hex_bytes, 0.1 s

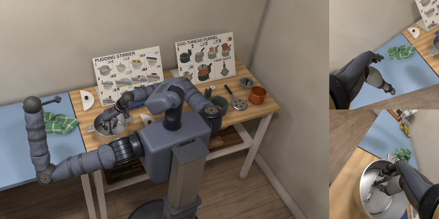R -217 1441 1227, 0 100 -1, -98 0 -19, 22, tips 15 28 125, 24 65 125, 6 65 125, -10 40 66, -22 39 59. L -502 1188 1047, 0 100 0, 45 0 -89, 96, tips 15 12 123, 21 -106 124, 4 -106 125, -13 -107 122, -28 -104 102. Base. Camera 1520, 4 72 69, 100 -6 0

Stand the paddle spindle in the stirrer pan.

800800800800800800D9A8018268008007E08008007E7800800800800800800800800800800800800800000800800800800800800800800800800800800800800800800800800
